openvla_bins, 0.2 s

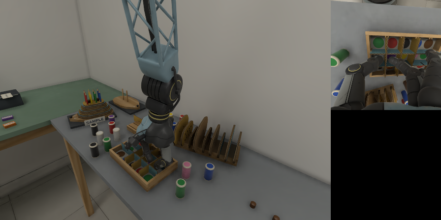R -40 172 593, -11 85 52, -70 -44 56, 13, tips 0 -19 175, 30 109 168, 0 17 178, -30 109 169. Base. Camera 477, 2 -89 -45

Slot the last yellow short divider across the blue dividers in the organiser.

128 122 125 128 128 128 24 128 128 128 128 135 123 128 128 128 128 136 122 128 128 128
